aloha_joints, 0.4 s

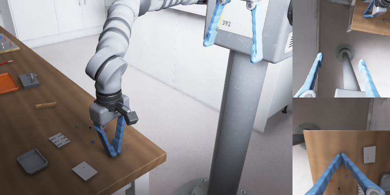R joints 93 -4 -119 47 -92 85 -79, 645 22 14, 0 0 -100, 98 19 0, 0. L joints 114 46 -85 122 -107 124 -144, 380 168 293, 0 0 -100, 0 -100 0, 124. Camera 931 535 519, -53 -68 -50, -79 62 0
[1.990, 0.802, -1.475, 2.128, -1.862, 2.166, -2.514, 1.00, 1.618, -0.068, -2.068, 0.818, -1.608, 1.480, -1.381, 0.00]

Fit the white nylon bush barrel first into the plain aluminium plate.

[1.990, 0.802, -1.475, 2.128, -1.862, 2.166, -2.514, 1.00, 1.637, -0.063, -2.066, 0.828, -1.604, 1.495, -1.385, 0.12]
